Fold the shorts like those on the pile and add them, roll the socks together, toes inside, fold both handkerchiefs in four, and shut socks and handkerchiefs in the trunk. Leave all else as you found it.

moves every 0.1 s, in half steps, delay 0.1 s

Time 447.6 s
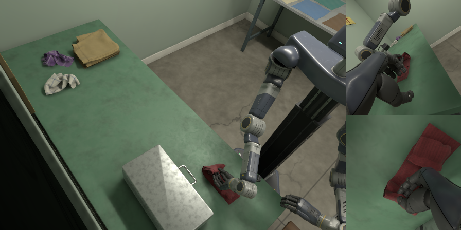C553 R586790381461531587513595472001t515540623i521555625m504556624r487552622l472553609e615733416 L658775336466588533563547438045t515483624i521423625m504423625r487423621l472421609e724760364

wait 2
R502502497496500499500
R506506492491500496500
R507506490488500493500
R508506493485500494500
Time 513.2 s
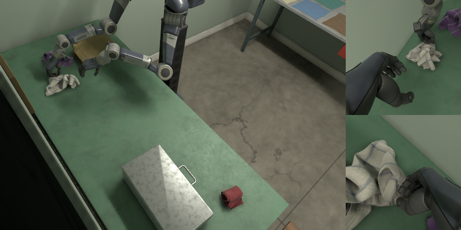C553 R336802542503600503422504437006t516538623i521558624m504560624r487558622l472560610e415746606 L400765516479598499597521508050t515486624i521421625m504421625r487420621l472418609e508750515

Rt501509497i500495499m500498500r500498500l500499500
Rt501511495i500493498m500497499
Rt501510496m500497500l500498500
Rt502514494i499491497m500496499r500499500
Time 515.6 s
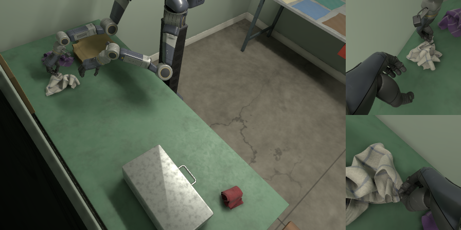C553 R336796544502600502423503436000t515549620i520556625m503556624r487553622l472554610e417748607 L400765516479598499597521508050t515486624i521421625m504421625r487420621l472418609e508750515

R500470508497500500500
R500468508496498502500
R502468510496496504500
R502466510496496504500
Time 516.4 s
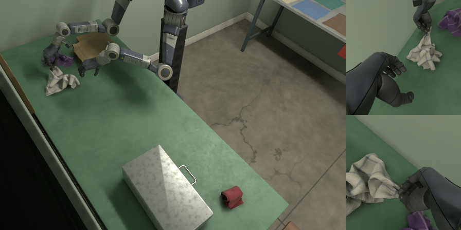C553 R336783547496600496426495433000t515549620i520556625m503556624r487553622l472554610e419751610 L400765516479598499597521508050t515486624i521421625m504421625r487420621l472418609e508750515

R506460514496494504500
R506458514495494506500
R508456512495496506500
R508456512496496504500
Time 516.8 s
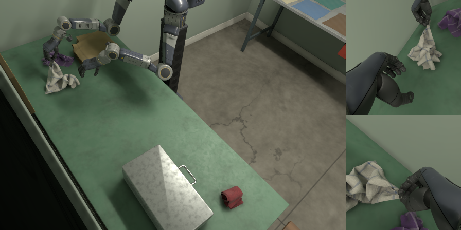C553 R337774550492599492429489431000t515549620i520556625m503556624r487553622l472554610e419752612 L400765516479598499597521508050t515486624i521421625m504421625r487420621l472418609e508750515

R506454514494494503500
R508452515493494505500
R508452515495496506500
R509450517496496504500
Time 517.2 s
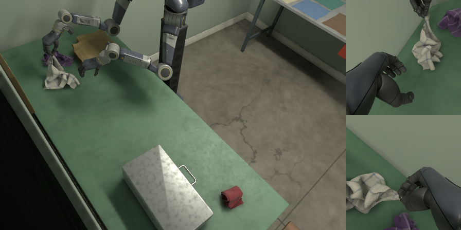C553 R338764552489599488432484429000t515549620i520556625m503556624r487553622l472554610e420753613 L399765516479598499597521508050t515486624i521421625m504421625r487420621l472418609e508750515

R508452515496496504500
R505470510
hold
R501498501
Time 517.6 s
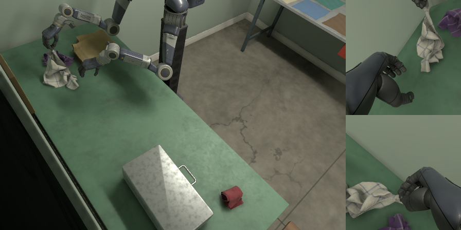C553 R339756555487598485434480428000t515549620i520556625m503556624r487553622l472554610e419752613 L400765516479598499597521508050t515486624i521421625m504421625r487420621l472418609e508750515

hold
hold
hold
hold
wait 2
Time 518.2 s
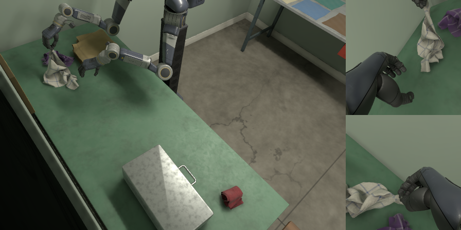C553 R339756555487598485434481428000t515549620i520556625m503556624r487553622l472554610e419752613 L400765516479598499597521508050t515486624i521421625m504421625r487420621l472418609e508750515

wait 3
R508476497497498503500 L514496494500502503500
R514454494495498506500 L526494483499504507500t500498500i500501500r500501500l500501500
R520444494492498506500 L533492479500506508500t500499500m500501500
R521446495493496505500 L533492482500506508500m501500500
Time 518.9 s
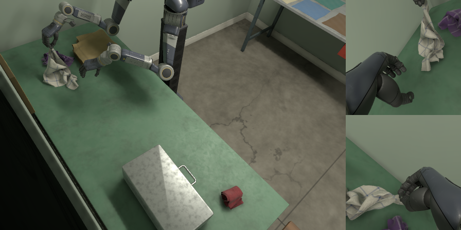C553 R340751554485598483435478428000t515549620i520556625m503556624r487553622l472554610e418752613 L402765514477597499597523507049t515485624i521421625m504421625r487420621l472418609e511752516

R520448494495496506500 L532494483499506507500m500501500
R520450494495498506500 L529494486499506507500t500499500
R520450496493498505500 L529494486502506507500
R521450498493498505500 L530492485502506507500r500501500l500501500
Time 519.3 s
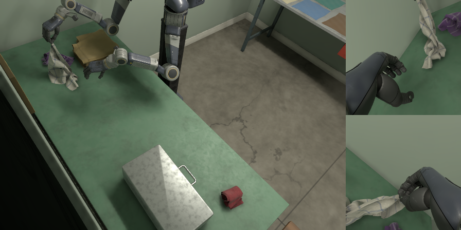C553 R344740552481596478437472428000t515549620i520556625m503556624r487553622l472554610e418751611 L408763510471596500596529502048t515485624i521422625m504421625r487421621l472419609e518754519

R524450498493498505500 L532492486499506507500
R525452496495498506500 L531494487499506507500
R527454497495498506500 L531494490499506507500i500501500m500501500
R525454499493496505500 L531494490500506508500m501500500
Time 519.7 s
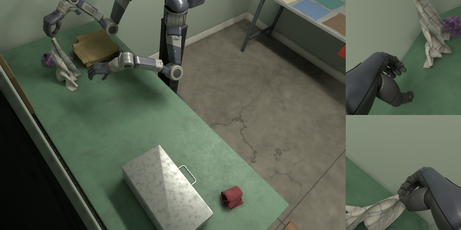C553 R349729551478594474440466428000t515549620i520556625m503556624r487553622l472554610e417749609 L415762507466594501594534498047t515484624i521422625m504422625r487422621l472420609e524756523

R525454499493496505500 L531494490500506508500t500495500i500503500m500501500e522502509
R525454499495498506500 L529494492500506506500t500500501i500501500m500500501r500501500l500501500e520500508
R527456497495498506500 L529492492500506506500t500496500i500502500m500502500e515502511
R527458497493498505500 L528492493500508508500t500501500i500499500m500501500
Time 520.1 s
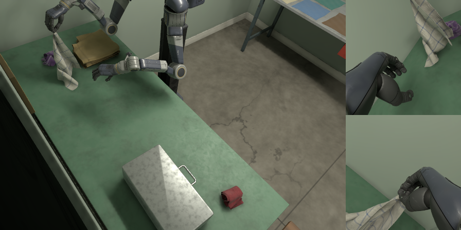C553 R354719550475592469443460429000t515549620i520556625m503556624r487553622l472554610e416747607 L421761504460592503591540494043t515482624i521424625m504422625r487422621l472420609e528757526

R528458499493498505500 L529494495502508510500i500499500
R530458500492498506500 L529494495502508510500i501500500r500501500l501501500
R531458502490498507500 L531494496502510510500i500501500
R533458503492498506500 L531494496502510510500t500499500
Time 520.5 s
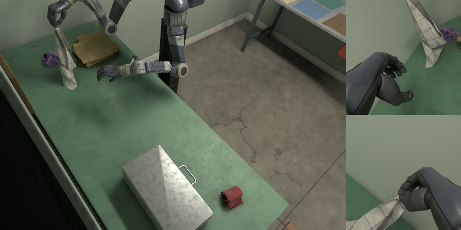C553 R360710549472589464445454430000t515549620i520556625m503556624r487553622l472554610e416746604 L427759502454589506588546489044t515482624i521423625m504423625r487423621l472421609e531759531

R534460504492498506500 L531494496502510510500t500499500m500501500
R537462504492498506500 L531494499503510511500r500501500l500501500
R537462504492498506500 L533494500505510510500
R538462505492498506500 L531494502503510508500t500499500i500501500
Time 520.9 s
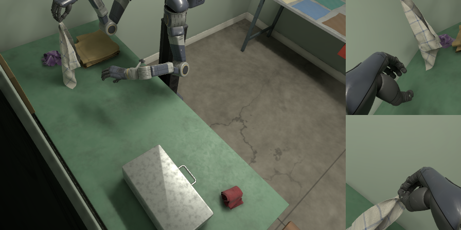C553 R367701549468585457449447433000t515549620i520556625m503556624r487553622l472554610e416744602 L433758501448584511583554483042t515482624i521424625m504424625r487423621l473422609e533760534

R540462507490498507500 L531494502502510510500m500501500
R540464507490498507500e509494484 L531494502502510510500r500501500
R543464507490498505500 L531494504502510510500
R543464507490498505500 L531494504503508511500t500499500i500501500l500501500
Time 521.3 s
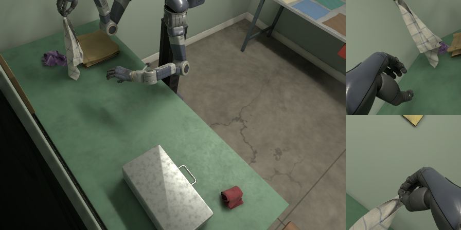C553 R376693549464580451453440436000t515549620i520556625m503556624r487553622l472554610e417743600 L440756502442580517577560478041t515481624i521425625m504425625r487424621l473422609e534761537

R544466508492498506500 L531494504503508511500
R540468510492498506500 L530494506502510510500
R524480506 L519496506
R507494504499498501500
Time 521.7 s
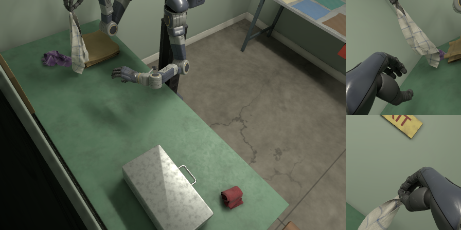C553 R385686550461575446456433440000t515549620i520556625m503556624r487553622l472554610e418741596 L446755502437574523570567474040t515480624i521426625m504425625r487425621l473423609e535762540

R500500503
hold
hold
hold
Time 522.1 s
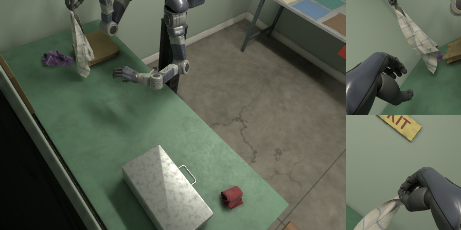C553 R386685550461574445457433440000t515549620i520556625m503556624r487553622l472554610e418741596 L447755503437574523570567474040t515480624i521426625m504425625r487425621l473423609e535762540

L502498504
L502496504
hold
hold
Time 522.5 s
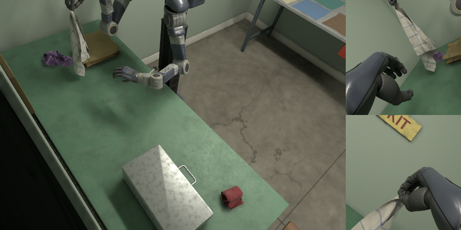C553 R386685550461574445457433440000t515549620i520556625m503556624r487553622l472554610e418741596 L447755503437574523570567474040t515480624i521426625m504425625r487425621l473423609e535762540

hold
hold
hold
hold
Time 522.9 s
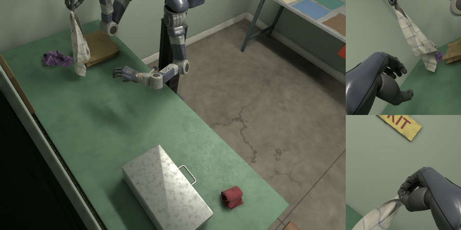C553 R386685550461574445457433440000t515549620i520556625m503556624r487553622l472554610e418741596 L447755503437574523570567474040t515480624i521426625m504425625r487425621l473423609e535762540

hold
hold
hold
hold
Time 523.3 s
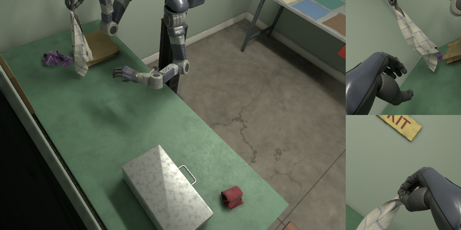C553 R386685550461574445457433440000t515549620i520556625m503556624r487553622l472554610e418741596 L447755503437574523570567474040t515480624i521426625m504425625r487425621l473423609e535762540

hold
hold
hold
hold
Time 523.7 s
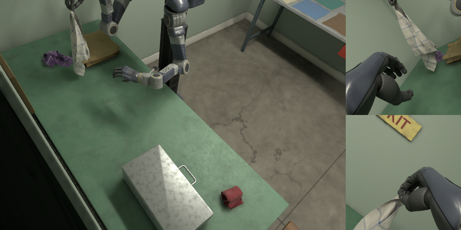C553 R386685550461574445457433440000t515549620i520556625m503556624r487553622l472554610e418741596 L447755503437574523570567474040t515480624i521426625m504425625r487425621l473423609e535762540

hold
hold
hold
hold
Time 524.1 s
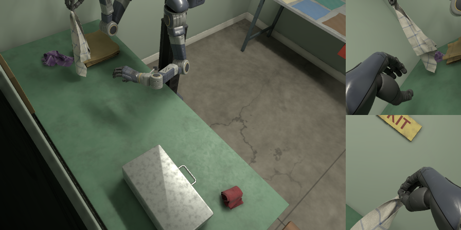C553 R386685550461574445457433440000t515549620i520556625m503556624r487553622l472554610e418741596 L447755503437574523570567474040t515480624i521426625m504425625r487425621l473423609e535762540

hold
hold
hold
hold
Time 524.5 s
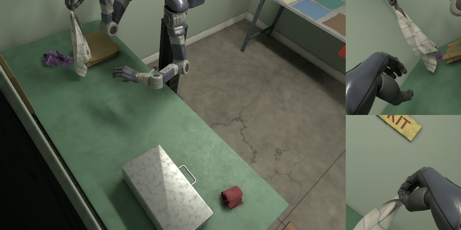C553 R386685550461574445457433440000t515549620i520556625m503556624r487553622l472554610e418741596 L447755503437574523570567474040t515480624i521426625m504425625r487425621l473423609e535762540

hold
hold
hold
hold
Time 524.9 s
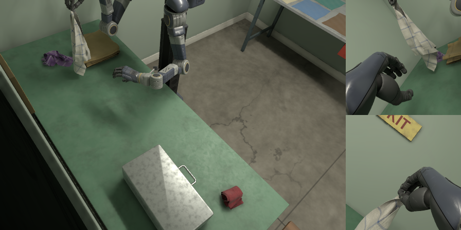C553 R386685550461574445457433440000t515549620i520556625m503556624r487553622l472554610e418741596 L447755503437574523570567474040t515480624i521426625m504425625r487425621l473423609e535762540

hold
hold
B499506500
B497516500
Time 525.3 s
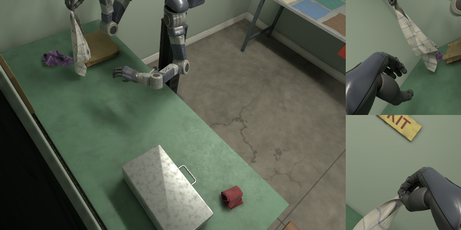C553 R386685550461574445457433440000t515549620i520556625m503556624r487553622l472554610e418741596 L447755503437574523570567474040t515480624i521426625m504425625r487425621l473423609e535762540

B495528500
B493539501
B492549501
B491555501
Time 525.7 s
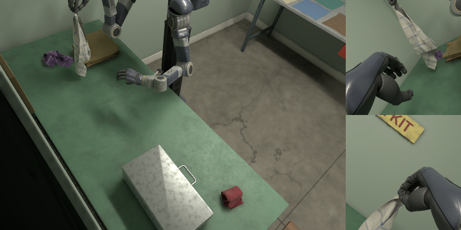C553 R393685544462574445457433440000t515549620i520556625m503556624r487553622l472554610e427741589 L455755496438575523570567474040t515480624i521426625m504425625r487425621l473423609e543762533

B491558501
B490558501
B490555501
B491550501
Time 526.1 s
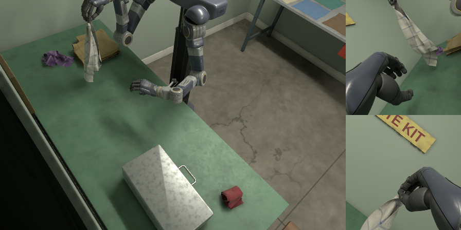C553 R414685525462574445458433439000t515549620i520556625m503556624r487553622l472554610e446741572 L475755478437574523570567474040t515480624i521426625m504425625r487425621l473423609e563762516

B493543501
B495534500
B496522500
B498510500
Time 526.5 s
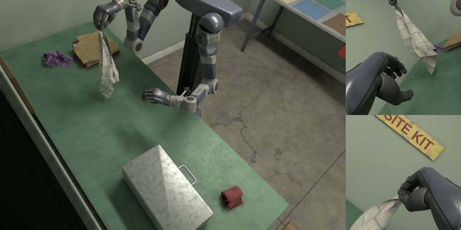C553 R429685512462574445458433439000t515549620i520556625m503556624r487553622l472554610e461741559 L491755465437574523570567475040t515480624i521426625m504425625r487425621l473423609e578762504

hold
hold
hold
hold
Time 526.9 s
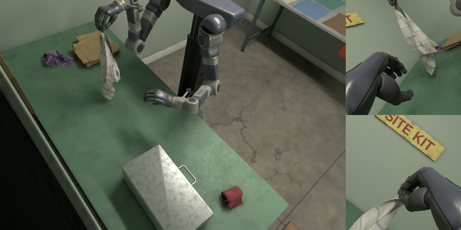C553 R430685512462574445457433439000t515549620i520556625m503556624r487553622l472554610e463741557 L491755465437574523570567474040t515480624i521426625m504425625r487425621l473423609e579762502

hold
R504498501
hold
hold
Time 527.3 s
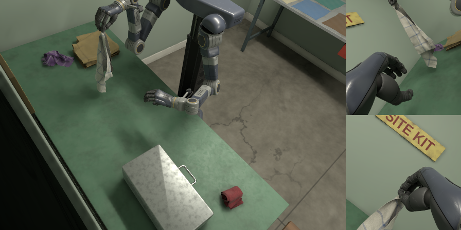C553 R431685511462574445458433439000t515549620i520556625m503556624r487553622l472554610e463741557 L492755464437574523570567474040t515480624i521426625m504425625r487425621l473423609e580762502

hold
hold
hold
hold
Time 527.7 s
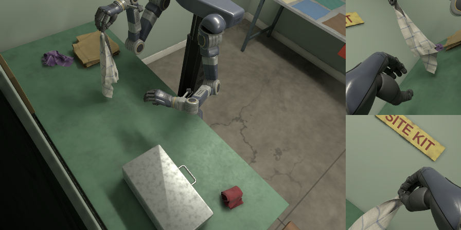C553 R430685511462574445458433439000t515549620i520556625m503556624r487553622l472554610e463741557 L492755464437574523570567474040t515480624i521426625m504425625r487425621l473423609e580762502

hold
hold
hold
hold
